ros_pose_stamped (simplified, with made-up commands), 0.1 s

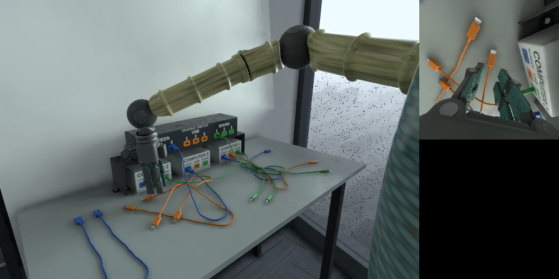R 787 116 53, -5 -8 -100, 84 -55 0, 32. Camera 79 353 430, 81 -50 -30, -53 -85 -2
pose: {position: {x: 0.7868, y: 0.1158, z: 0.0534}, orientation: {x: 0.878, y: 0.476, z: -0.042, w: 0.023}}
gripper: {position: 0.0320}

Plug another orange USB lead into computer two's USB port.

pose: {position: {x: 0.7854, y: 0.1179, z: 0.0473}, orientation: {x: 0.874, y: 0.483, z: -0.042, w: 0.024}}
